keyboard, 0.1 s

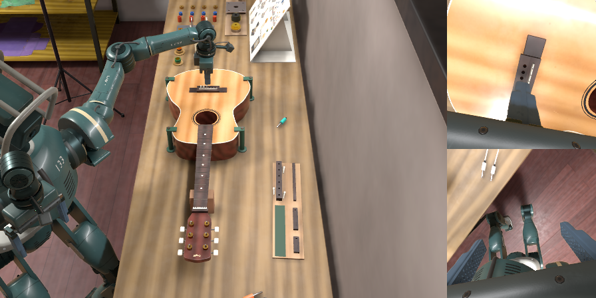R -429 980 752, 0 100 0, -61 0 -79, 110. L -84 1200 1615, -1 100 2, -2 2 -100, 0. Base. Camera 2132, -1 69 72, 100 2 0

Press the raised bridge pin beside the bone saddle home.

L> f2
